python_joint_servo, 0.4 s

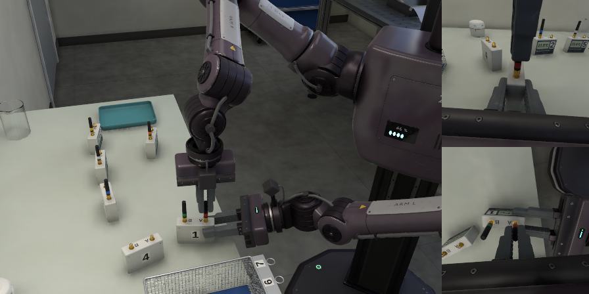R joints -24 130 22 113 -67 30 98, 434 -340 98, 0 0 -100, -61 79 0, 7. L joints 86 -10 -123 88 19 -38 -84, 431 -335 39, 49 -85 -21, -87 -50 0, 25. Torso joints 565. Camera 1002 8 692, -73 -40 -56, -49 87 1
right.servo_j([-0.418, 2.276, 0.382, 1.974, -1.168, 0.523, 1.710])
right.gripper.move(0.007)
left.servo_j([1.504, -0.178, -2.146, 1.536, 0.337, -0.668, -1.467])
left.gripper.move(0.025)
torso.move(0.565)

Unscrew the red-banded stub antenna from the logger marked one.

right.servo_j([-0.375, 2.344, 0.298, 1.988, -1.071, 0.561, 0.785])
right.gripper.move(0.000)
left.servo_j([1.504, -0.178, -2.146, 1.536, 0.337, -0.667, -1.467])
left.gripper.move(0.000)
